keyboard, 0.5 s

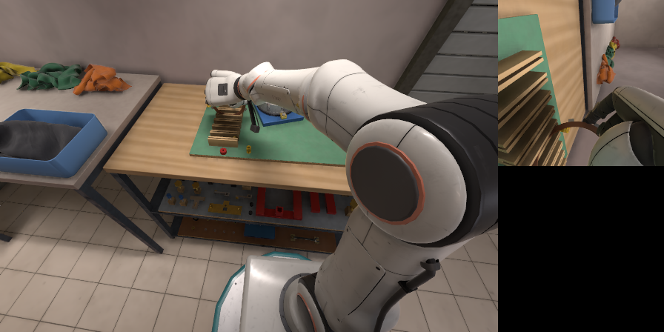R -82 439 668, 7 62 78, -100 0 8, 95, tips 21 -13 176, 22 141 178, 9 64 89, -14 61 80, -31 59 72. Base. Head 5 52. Camera 1313, 0 78 62, 100 0 0

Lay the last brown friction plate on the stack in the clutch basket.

> a1 r7 x15
